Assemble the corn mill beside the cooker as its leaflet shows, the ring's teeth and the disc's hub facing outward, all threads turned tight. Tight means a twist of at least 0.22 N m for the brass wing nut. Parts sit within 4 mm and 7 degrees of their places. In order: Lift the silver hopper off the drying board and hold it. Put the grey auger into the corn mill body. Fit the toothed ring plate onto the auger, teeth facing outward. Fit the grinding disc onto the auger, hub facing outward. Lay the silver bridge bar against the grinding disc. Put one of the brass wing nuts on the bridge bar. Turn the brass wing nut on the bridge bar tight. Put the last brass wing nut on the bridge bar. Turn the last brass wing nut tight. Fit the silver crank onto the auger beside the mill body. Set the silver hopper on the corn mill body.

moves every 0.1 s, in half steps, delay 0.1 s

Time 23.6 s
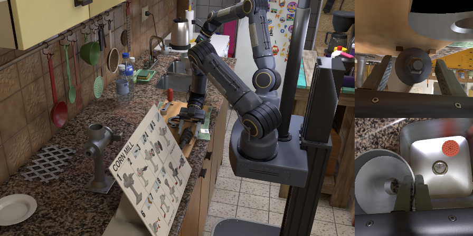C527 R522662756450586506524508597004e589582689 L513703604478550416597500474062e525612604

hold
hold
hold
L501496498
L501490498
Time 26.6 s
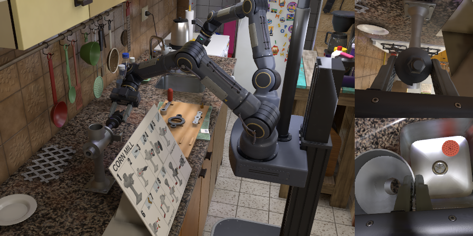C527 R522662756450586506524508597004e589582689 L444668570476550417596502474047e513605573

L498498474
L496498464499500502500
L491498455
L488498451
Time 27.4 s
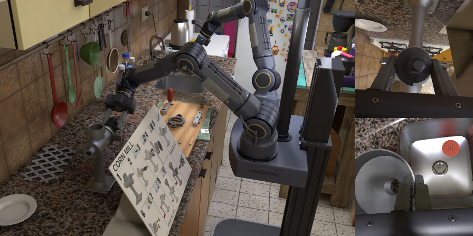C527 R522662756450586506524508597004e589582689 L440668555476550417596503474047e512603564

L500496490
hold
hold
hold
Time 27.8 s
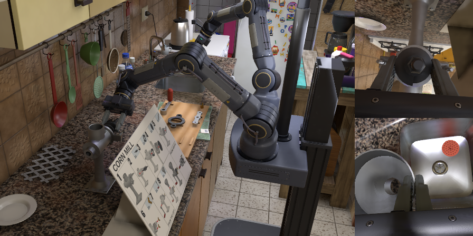C527 R522661756450586506524508597004e589582689 L440668553476550417596503474047e512603563

hold
L503498497498498500500
L503498495
L503496493500498500500
L502496489
L501496487
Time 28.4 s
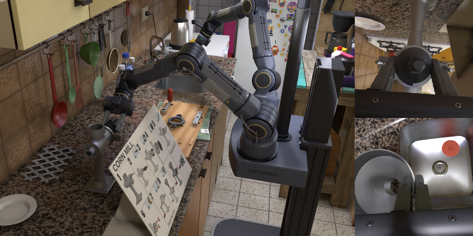C527 R522662756450586506524508597004e589582689 L440668552477550416597503475047e512603563

L501496487
L499496488
L499496488
L499496488
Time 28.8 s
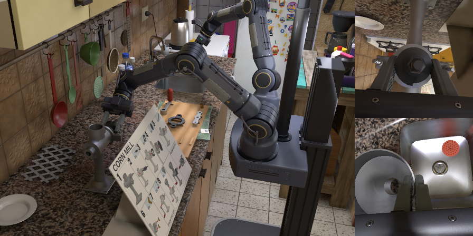C527 R522661756450586506524508597004e589582689 L439668550477550416597503475047e512603561

L500496490
L500498490
L499498488
L499496488
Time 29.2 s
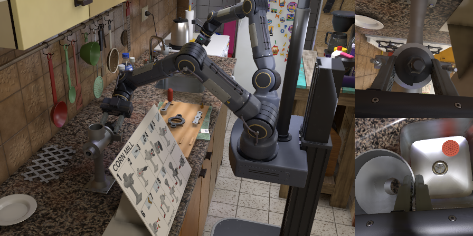C527 R522662756450586506524508597004e589582689 L439668548477550416597503475047e512602560

L501496487
L501496487
L499496488
L499496488
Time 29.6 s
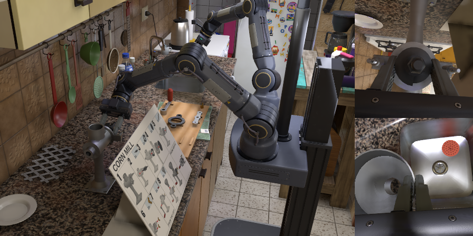C527 R522661756450586506524508597004e589582689 L438668545477550416597503475047e512602559

L499496488
L500496490
L500496492
L501496494
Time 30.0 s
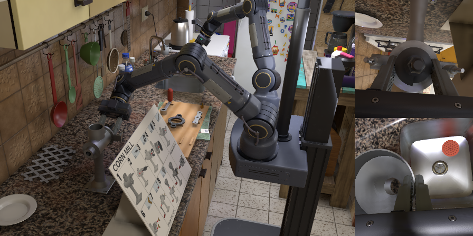C527 R522661756450586506524508597004e589582689 L438668543477550416597503475047e512602558

hold
hold
hold
L501498498500500502510
L501498498500500502507
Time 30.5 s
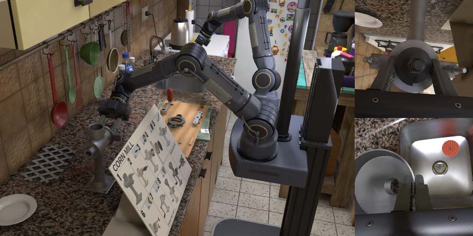C527 R522661756450586506524508597004e589582689 L438668543477550416597503475047e512602558

L503498497
hold
L502500501
L504500507
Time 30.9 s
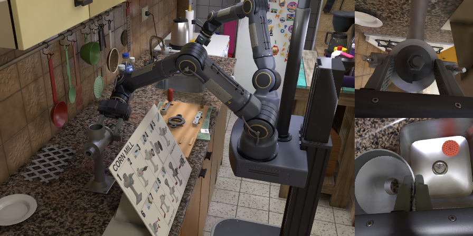C527 R522661756450586506524508597004e589582689 L438668542477550417597504475054e512602558

L506502517
L511502530
L513502536
L513504536
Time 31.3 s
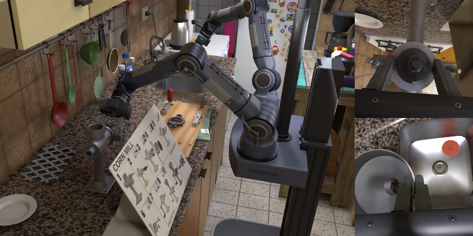C527 R522662756450586506524508597004e589582689 L439669548477550417597503475054e512602561

L509504531
L507504521
L504502509
hold
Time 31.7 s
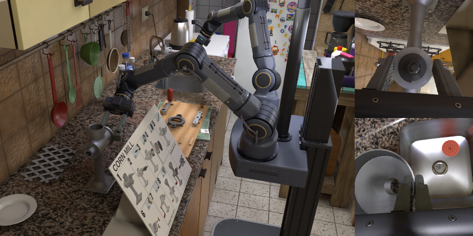C527 R522662756450586506524508597004e589582689 L441670554477550416597503475054e512603564

hold
hold
L501498498500500500464
hold
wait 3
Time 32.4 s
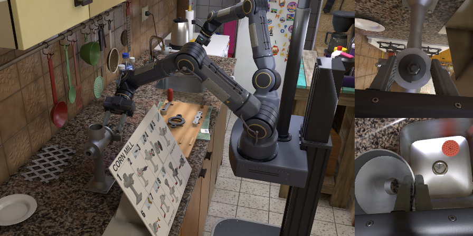C527 R522662756450586506524508597004e589582689 L441670554477550416597503475034e512603564

hold
hold
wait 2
L501500496
L500500492
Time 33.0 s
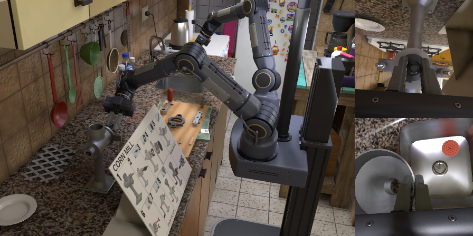C527 R522662756450586506524508597004e589582689 L440670554477550416597503475018e512603564

L500498490
L499498488
L499498486
L499500486
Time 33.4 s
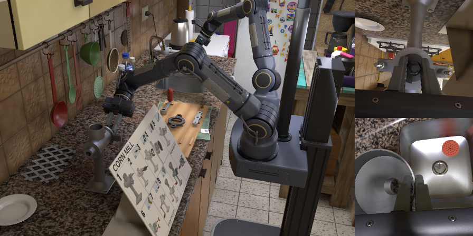C527 R522662756450586506524508597004e589582689 L440670552477550416597503475018e512603563

L499500486
L498500484
L498498484
L500498484
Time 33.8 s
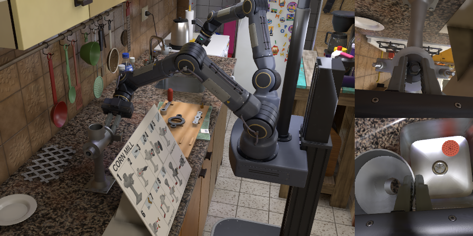C527 R522662756450586506524508597004e589582689 L439670549477550416597503475018e512603562

L501500485
L499500486
L499500486
L499500486
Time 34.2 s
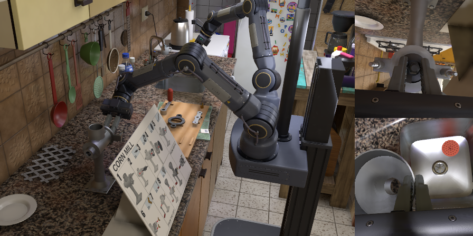C527 R522662756450586506524508597004e589582689 L439670547477550416597503475018e512603561

L499500486
L499498486
L498498484
L498500484
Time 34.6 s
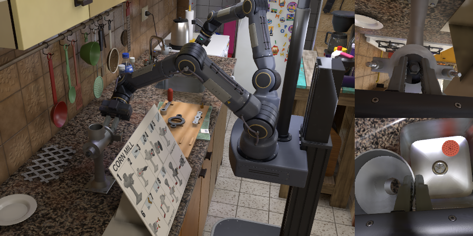C527 R522662756450586506524508597004e589582689 L438670544477550416597503475018e512602560

L499500486
L499498486
L499498486
L500500490
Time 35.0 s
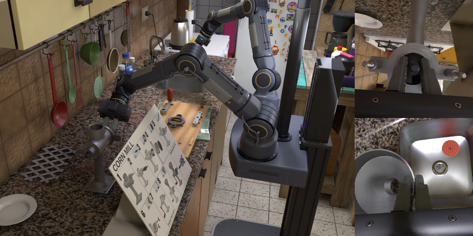C527 R522662756450586506524508597004e589582689 L437669542477550416597503475018e512602559

L500500492
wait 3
L501500498500500500506
hold
hold
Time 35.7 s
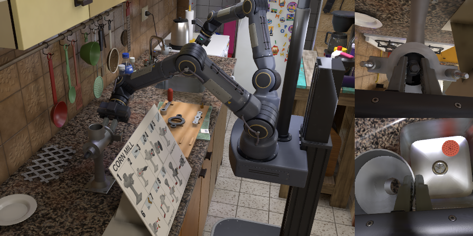C527 R522662756450586506524508597004e589582689 L437670541477550416597503475018e512602558

hold
hold
hold
L503498503
L506498515
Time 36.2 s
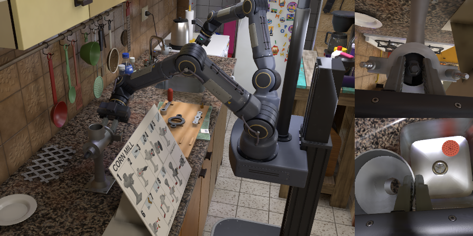C527 R522661756450586506524508597004e589582689 L437670541477550416597503475024e512602558

L512500534e495508514
L517500554e495508522
L517498556
L514498542
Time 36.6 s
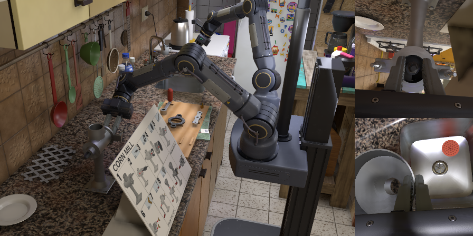C527 R522661756450586506524508597004e589582689 L440670551477550416597503475024e512603562

L508500525
hold
hold
hold
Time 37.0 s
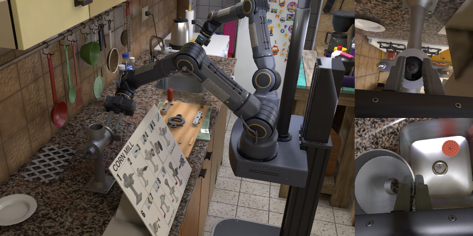C527 R522662756450586506524508597004e589582689 L441670555477550416597503475024e512604564

L507500511504500499540
L513500528508500498540
L526504560519500495540
L543510584533500490540
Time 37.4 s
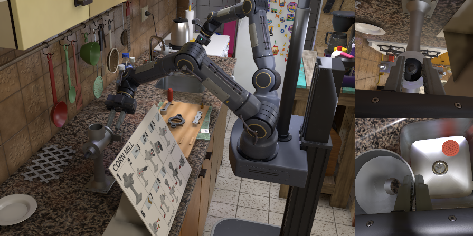C527 R522662756450586506524508597004e589582689 L443670562478556420597503475035e513603566

L562516598542502488540
L579520607550502486540
L587522607552500486528
L587522605552500484500
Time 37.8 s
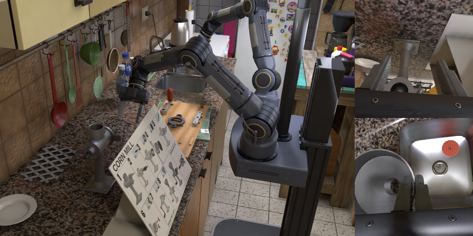C527 R522662756450586506524508597004e589582689 L459674585483581444597503475069e517597563

L587520607554502483500e512486471
L587518607554502483500e509490467
L589518606554500483500e506492472
L590516610554500485500e503494477
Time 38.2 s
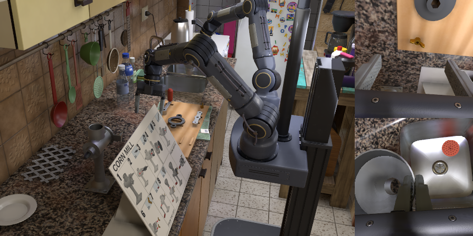C527 R522661756450586506524508597004e589582689 L477679609494598480597501475092e520594558

L587516607552500486500
L585520605552502484500
L578530597552502484500
L570540588550500484500
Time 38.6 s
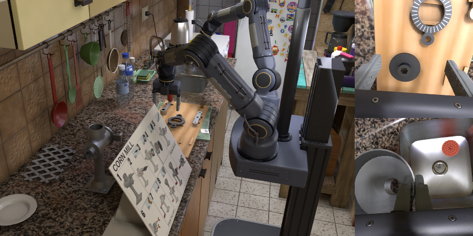C527 R522662756450586506524508597004e589582689 L495683631504599517597500474092e519595554

L550538562537500489500
L529526534523500493500
L514514515514500497500
hold
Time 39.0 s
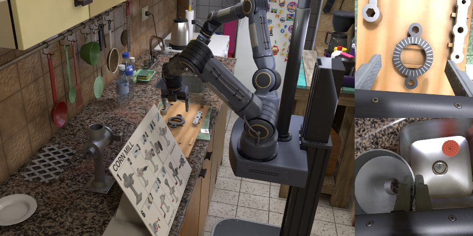C527 R522662756450586506524508597004e589582689 L502689641510593535597500474092e515599553

hold
L501500498
hold
L501506498
L502514500
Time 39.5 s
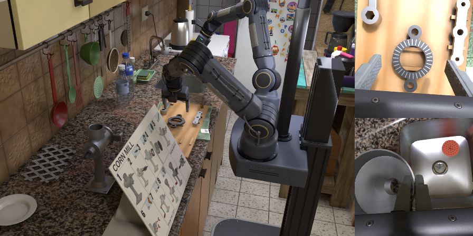C527 R522662756450586506524508597004e589582689 L502690641510593536597500474092e515599553

L502526501
L502536501
L502540501
L502540501
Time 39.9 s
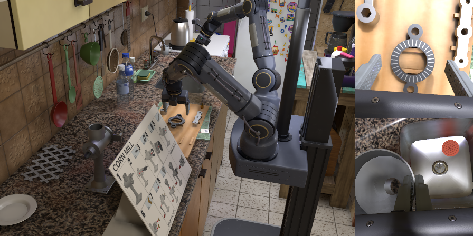C527 R522662756450586506524508597004e589582689 L502696642510593536597500474092e512602556

L502534501
L502528500
L501520498
L501512498
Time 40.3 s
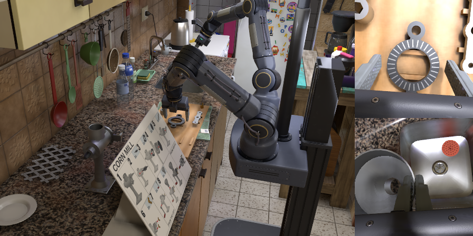C527 R522662756450586506524508597004e589582689 L503704643510593536597500474092e510605559

hold
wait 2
L501498498500500500475
hold
hold
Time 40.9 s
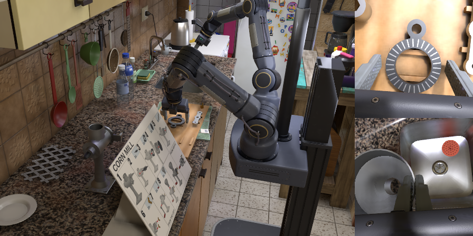C527 R522662756450586506524508597004e589582689 L503705643510593536597500474091e510605559

hold
hold
hold
L501494498
L501486498
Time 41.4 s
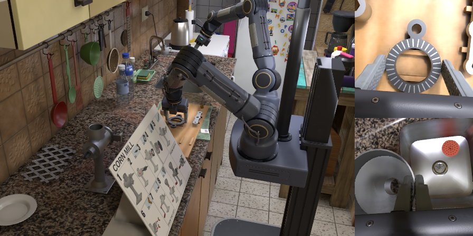C527 R522662756450586506524508597004e589582689 L503705643510593535597500474079e510605559

L499470496499498502500
L494452491494494508500
L482436476485484516500
L465424455473472527500
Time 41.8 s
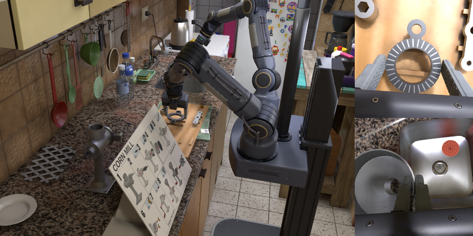C527 R522662756450586506524508597004e589582689 L500696640502595531598504480079e516597558

L445428433464462539500
L428444414460454547500e570448529
L416458399461452550500
L413470391461452552500
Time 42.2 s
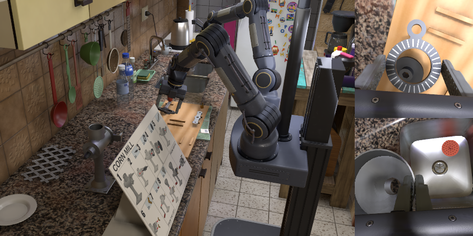C527 R522662756450586506524508597004e589582689 L486684624467594499594533505079e531585563

L409472386460450555500
L414472389462452556500
L414470387462454558500
L416468386463456560500
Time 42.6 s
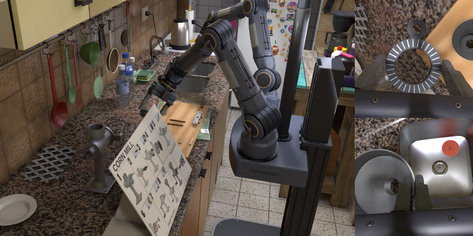C527 R522662756450586506524508597004e589582689 L465677597439565454564575520079e535586575

L416466386461458563500
L420466387462460565500
L428468396465466562500
L433470399468472557500
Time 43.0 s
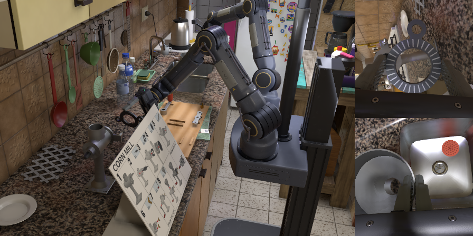C527 R522662756450586506524508597004e589582689 L450671577436525427524596512079e529597590

L445476406476480545500
L462486417484490528500
L478492433493496512500
L488498449497498505500e481506480
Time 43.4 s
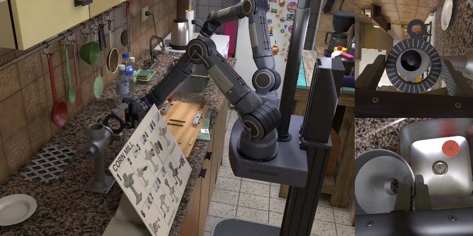C527 R522662756450586506524508597004e589582689 L441667560441501419501600500079e522605592

L495500468
L498500482
L500498492
hold
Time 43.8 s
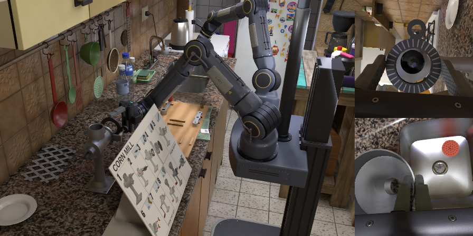C527 R522662756450586506524508597004e589582689 L440667556441500419500600500079e521605590

hold
hold
L501498494
L500498490
L498498484
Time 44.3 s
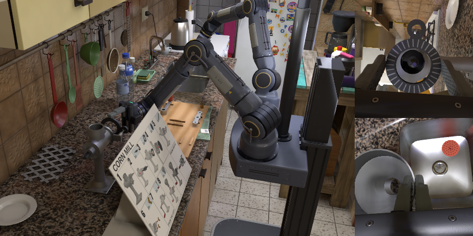C527 R522662756450586506524508597004e589582689 L440667555441500419500600500079e520605589

L497500478
L495500470
L493498469
L494498475
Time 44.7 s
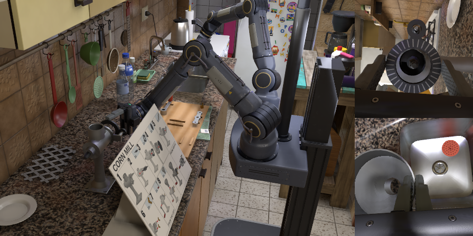C527 R522662756450586506524508597004e589582689 L438667550441500419500600500079e519605587

L497498480
L499498486
L500498492
hold
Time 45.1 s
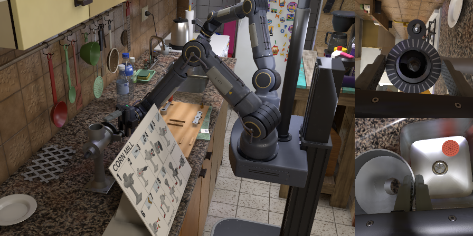C527 R522662756450586506524508597004e589582689 L438667547441500419500600500079e519604586

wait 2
L501498496
L501498494
L500500492
L500500490
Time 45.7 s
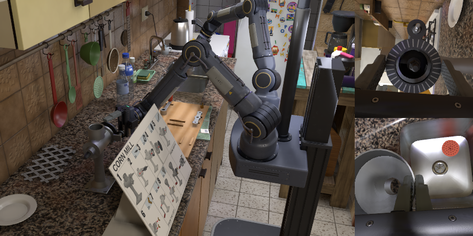C527 R522662756450586506524508597004e589582689 L437667547441500419500600500079e519604586

L501498487
L501498485
L499498486
L499498488498498500500
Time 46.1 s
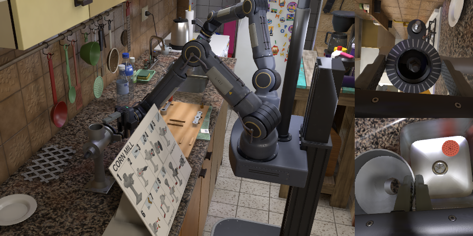C527 R522662756450586506524508597004e589582689 L437667544441500419500600500079e518604585

L499498488
L499500488
L499498488
L499498488
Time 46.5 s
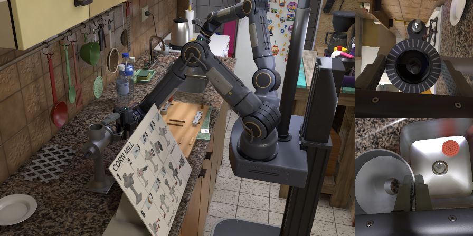C527 R522662756450586506524508597004e589582689 L436667542442499419500600499079e517605584

L500498490
hold
hold
L501498498
hold
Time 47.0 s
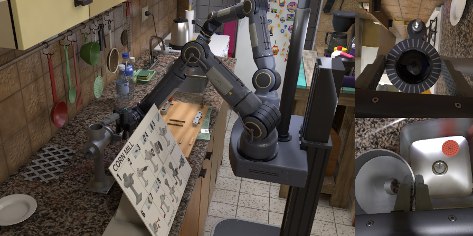C527 R522662756450586506524508597004e589582689 L436667542441500419500600499079e517605584

hold
hold
L501500496500500500513
hold
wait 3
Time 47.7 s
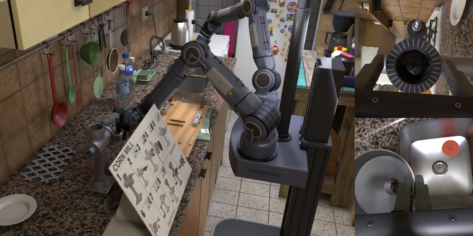C527 R522662756450586506524508597004e589582689 L436667542442500419500600499092e517605584

L503500503
L507498513
L511498530500500502500
L516500550
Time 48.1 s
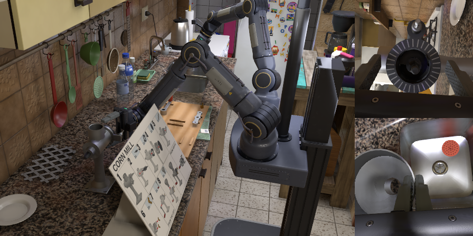C527 R522662756450586506524508597004e589582689 L437667544441500419500600499092e518605586

L520502567508502500500
L523504579518506498500
L535510586535510494500
L548520589555512489500
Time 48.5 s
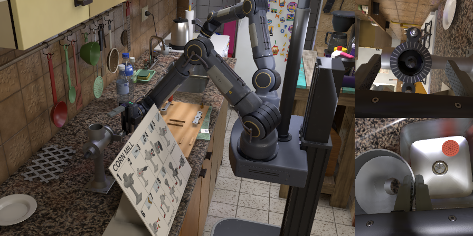C527 R522662756450586506524508597004e589582689 L441669560439508421501600509092e524600588

L562526588569512486500
L575532591576512484500
L583534589578508482500
L587534590579504477500
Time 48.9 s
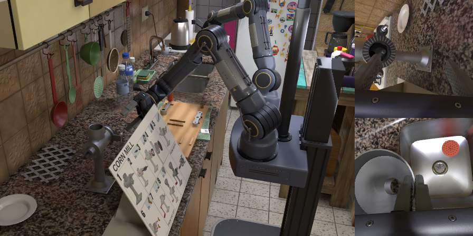C527 R522662756450586506524508597004e589582689 L455675580436550442513582555092e534587576

L588534592578500473500
L587536590575498470500
L582544585575496468500
L572550578566494468500
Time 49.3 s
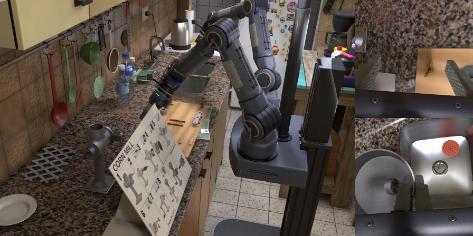C527 R522662756450586506524508597004e589582689 L474682600449584480525536590092e538581562

L553542557551494472500
L533528535532496480500
L516516515516498490500
hold
